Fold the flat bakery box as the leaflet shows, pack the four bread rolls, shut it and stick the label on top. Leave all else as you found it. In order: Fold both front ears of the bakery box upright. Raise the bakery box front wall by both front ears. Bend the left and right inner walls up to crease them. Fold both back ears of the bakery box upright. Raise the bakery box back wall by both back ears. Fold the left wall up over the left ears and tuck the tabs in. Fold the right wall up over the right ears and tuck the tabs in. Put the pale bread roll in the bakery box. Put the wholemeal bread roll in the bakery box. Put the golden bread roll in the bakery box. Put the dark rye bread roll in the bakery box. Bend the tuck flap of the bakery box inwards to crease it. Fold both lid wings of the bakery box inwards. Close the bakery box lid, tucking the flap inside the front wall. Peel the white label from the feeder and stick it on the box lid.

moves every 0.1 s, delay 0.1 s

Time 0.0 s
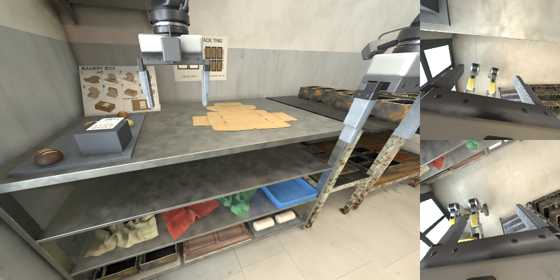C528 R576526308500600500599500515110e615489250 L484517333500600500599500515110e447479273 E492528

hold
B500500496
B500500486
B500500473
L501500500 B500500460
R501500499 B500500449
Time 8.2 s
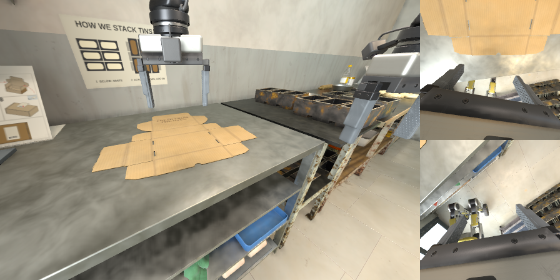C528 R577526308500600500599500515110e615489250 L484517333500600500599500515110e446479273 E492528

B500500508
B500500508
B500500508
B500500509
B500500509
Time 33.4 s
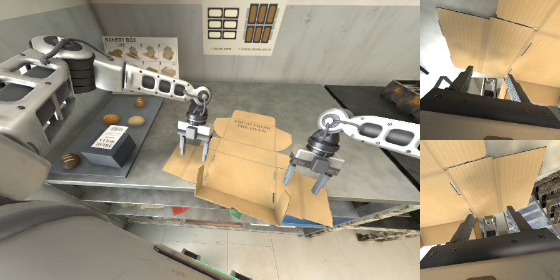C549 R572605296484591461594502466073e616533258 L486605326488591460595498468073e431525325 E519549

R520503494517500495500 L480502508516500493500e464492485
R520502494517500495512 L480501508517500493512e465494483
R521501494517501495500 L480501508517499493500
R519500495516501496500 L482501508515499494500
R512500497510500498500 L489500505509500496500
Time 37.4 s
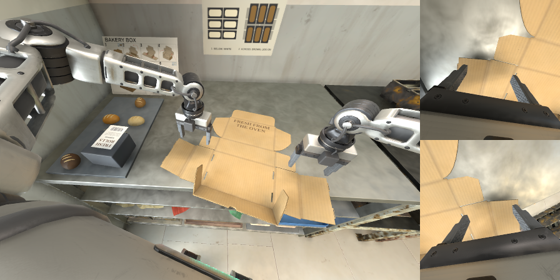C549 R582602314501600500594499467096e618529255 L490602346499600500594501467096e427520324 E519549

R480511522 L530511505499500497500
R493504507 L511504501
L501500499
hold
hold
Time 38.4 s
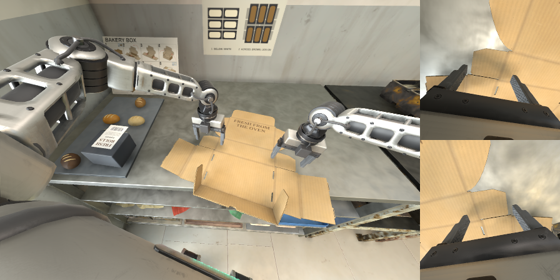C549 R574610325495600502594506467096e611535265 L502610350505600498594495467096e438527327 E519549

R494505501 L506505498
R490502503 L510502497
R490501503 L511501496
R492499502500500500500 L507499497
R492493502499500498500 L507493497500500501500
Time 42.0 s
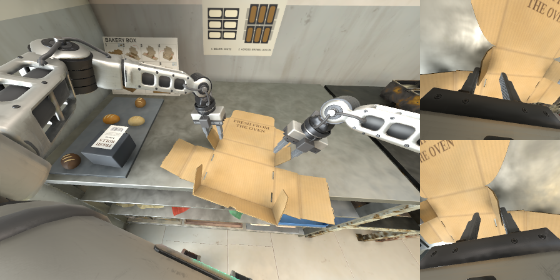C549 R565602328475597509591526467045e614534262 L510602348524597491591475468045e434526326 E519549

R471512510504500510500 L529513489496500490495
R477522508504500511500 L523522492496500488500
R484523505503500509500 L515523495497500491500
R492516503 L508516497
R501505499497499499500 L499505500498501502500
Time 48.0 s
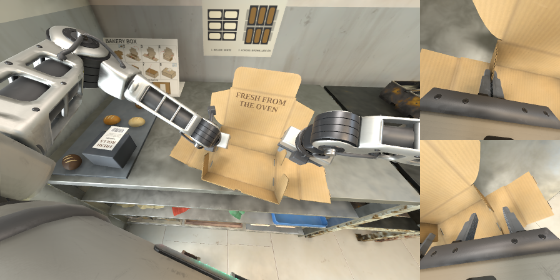C549 R566590318518590540580510441056e616525259 L510607347520580556594500467002e440523327 E519549

R499497492493515509510
R499497492493515509500
R498497491494515509510
R497497492494515509500
R498498493494516508506
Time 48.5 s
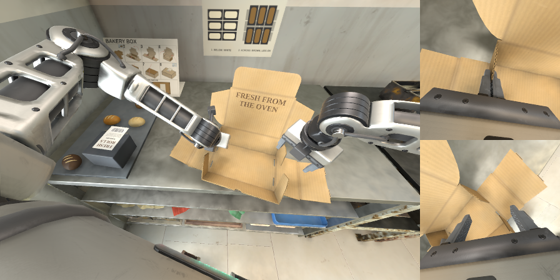C549 R565588313511596524558513419086e617526258 L510607347520580556594500467002e440523327 E519549

R498499495494517507500
R499501497495517505504e499499502 Le500500500
R499503498496517504500
R499503499496518503503
R499503500496518503500
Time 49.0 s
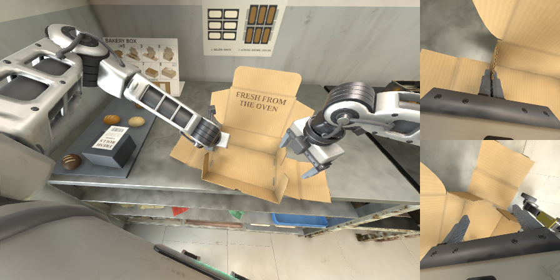C549 R565588311505599512528510404096e617526258 L510606347520580556594500467002e440522327 E519549

R499503500496518503504
R499503499496518503500
R499503499496518502503
R499503499496518502500
R499503500496518503504
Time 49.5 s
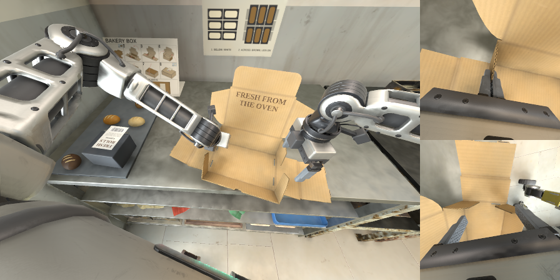C549 R564589310503600504496504400106e615527260 L510606347520580556594500467002e440522327 E519549

R499503500496518503500
R499503500497514502500
hold
hold
hold
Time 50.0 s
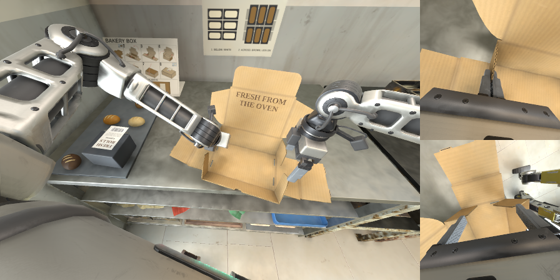C549 R563591310498600497467496406110e615529261 L510606347520580556594500467002e440522327 E519549

R499508498
R499515498
R503511507
R506504516
R504506512498499501500 L500501500
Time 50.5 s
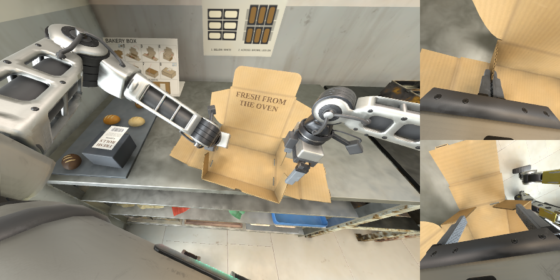C549 R564594311498600497467496406110e614531261 L510606347520580556594500467002e440522327 E519549

R501507503496499501492
R499507497
R498507494 L500500501500500500522
hold
hold
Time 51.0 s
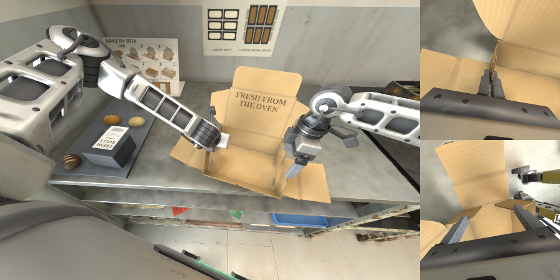C549 R564595314497600494468493406102e613531263 L510606347520580557594500467020e440523327 E519549

R500507497
L500497499
L497481494
R500507498500500500500 L491466490498500500495
L477467491493500501500
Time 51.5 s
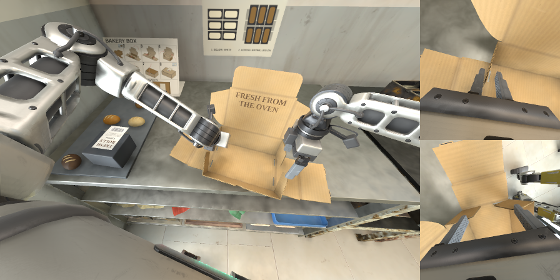C549 R564595313497600493468492406102e613531263 L509603346520580557594500467024e438520327 E519549

R500507499500500500494 L464476493488500501493e452481482
R499508501e498500502 L457482495486500501500e446490477
R499509502500500499487 L456486497485501501496e443501473
R499510503 L457492501483501501500e450507473
R500510502500500500487 L458499505482501501500e460508475
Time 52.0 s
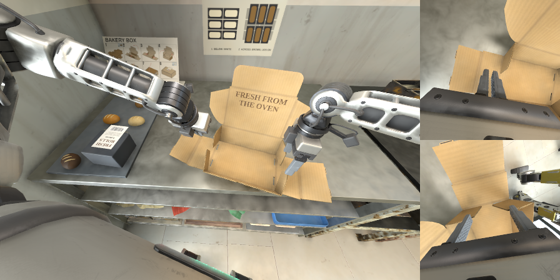C549 R564594314497600493468493406083e613530264 L490589342519590539594494467008e413512317 E519549

R501511502501500500500 L462508510483502500500e475507482
R501510502501500500488 L465516514483502500492
R500511502501500499500 L467520516482502500500
R500510503503500499488 L469521515483503500500
R500511502503499499500 L479529511487503500500e506516507
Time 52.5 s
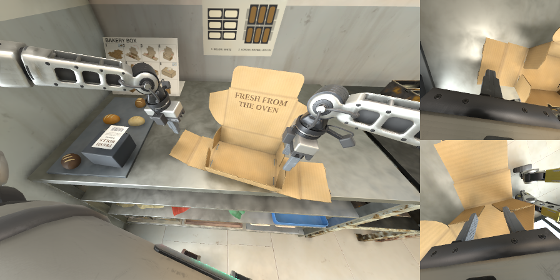C549 R564596316498600496467496406057e612531264 L470594348520598507593483468000e401517309 E519549

R500509501502500499500 L490535505492502501500e508519509
R501509500501500499500 L498525502e506512506
R501509500 L500509501e501502501
R501509499
hold
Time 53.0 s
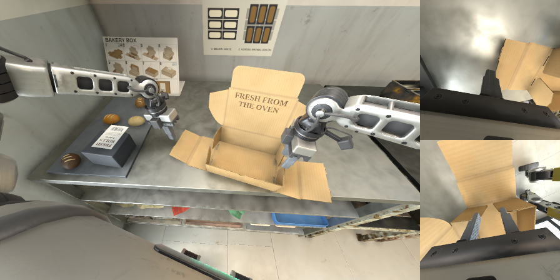C549 R564597317499600501468501405044e613531264 L464606351520598494592479468000e403523311 E519549

hold
hold
L501501502
hold
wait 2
L503517500499500500500
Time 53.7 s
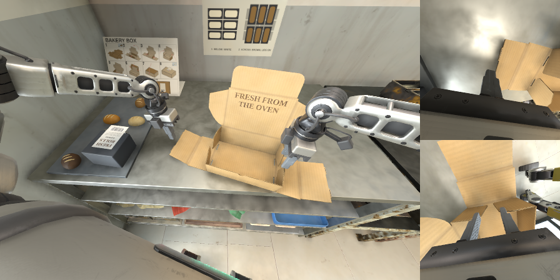C549 R564597317499600501468501405044e613531264 L464606351519598494592480468000e403523312 E519549

L506530499
L506523499
L507507499500500499500
L508493498499500496500
L511485497497500493500
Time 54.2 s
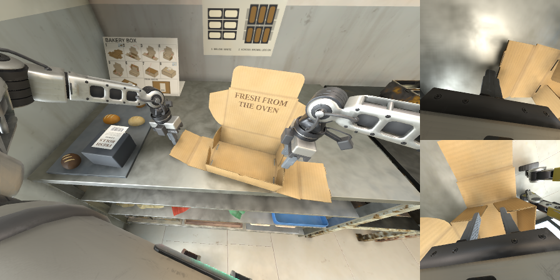C549 R564597317499600501468501405044e613531264 L466614350520598493592479468000e407526314 E519549

L515483496497500491500
L518485495497500491520
L519491495497500493500
L516497495498500495527
L515500496498500494500
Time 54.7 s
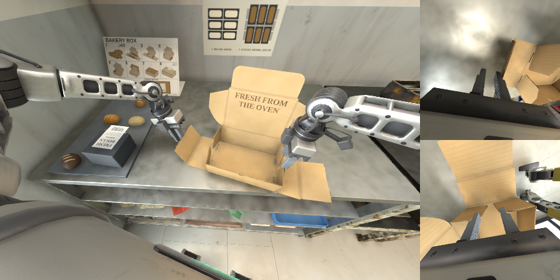C549 R564597317499600502468501405044e613531264 L474606348533594488589465470020e405526313 E519549

L516502495497500493521
L519499494497500490500
L519495495496500488500
L523491493495500485500e499505499
L529491491494500484500
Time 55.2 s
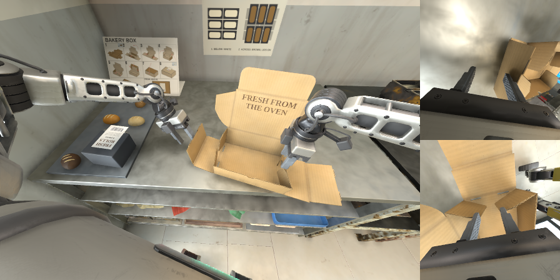C549 R564597317499600501468501405045e612531264 L482605345547587484582450472062e405529312 E519549

R501509498 L532494490494500484500
R499511498499500500478 L531496490495500485493
R499514498 L529496491
R500515498498500500467 L527496492500500500488
R500510499 L522494493502500508500
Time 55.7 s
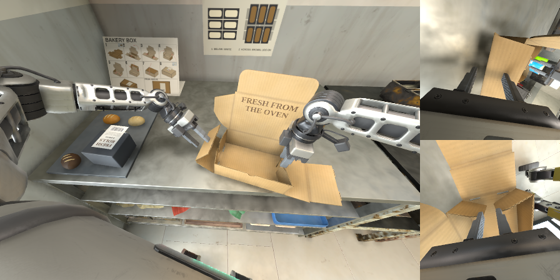C549 R563599317499600501468501405022e612532264 L497601340567570477566429477055e407534314 E519549

L517495494504500514496e521476515
L514496495506500517500
R501505499 L513497496506500518500
L511499496506500519500
L510501497506500518504
